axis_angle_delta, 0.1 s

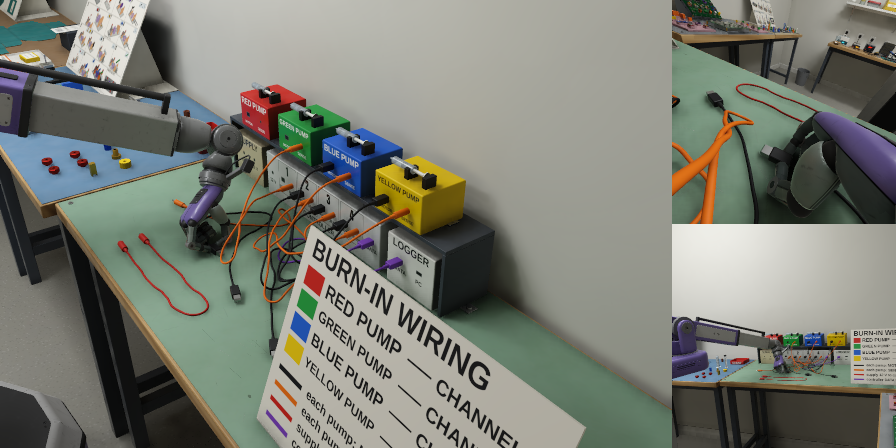R 691 -87 795, 22 -34 -91, -85 -53 0, 0, tips 19 34 103, 19 60 103, 6 33 78, -8 29 70, -16 30 60. Base. Camera 730 -1240 1530, 15 85 -51, 98 -18 -1

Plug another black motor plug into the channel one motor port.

position: -0.1 -0.1 -0.2; rotation: -0.09 1.00 0.00 0.2; thumb: 0.0 1.2 -0.6; index: 0.2 -1.2 -0.6; middle: 0.0 -0.1 -0.5; ring: 0.0 -0.1 -0.5; little: 0.0 0.1 -0.1
base: 0.0 0.0 0.0
